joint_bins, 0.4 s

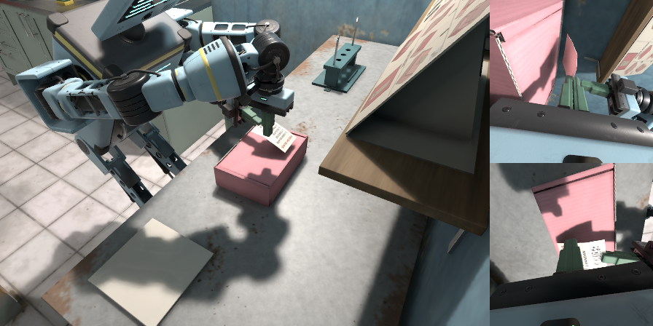R joints 138 3 -87 49 98 -103 -43, 625 -44 165, 0 -1 -100, -100 0 0, 0. L joints 125 28 -105 128 -3 -82 13, 558 20 127, 95 -30 -10, 10 -1 99, 0. Torso joints 320. Camera 940 -627 657, -41 61 -67, 85 53 -3

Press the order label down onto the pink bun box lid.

129 128 128 127 128 127 128 2 124 96 131 114 133 115 129 0 127
